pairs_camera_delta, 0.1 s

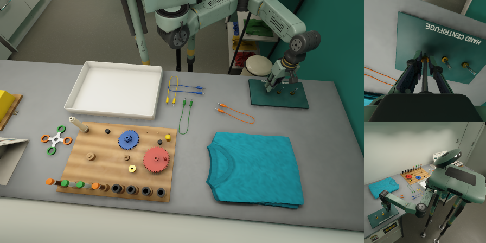R 434 -173 816, 0 44 90, 98 -16 8, 15. Base. Camera 720, 0 -44 -90

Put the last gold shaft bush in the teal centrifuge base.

position x=+0 y=+1 z=+3 rotation rx=+0.0 ry=+0.1 rz=+0.0 grip=-15 | base forward=+0 left=+0 turn_left=+0.0
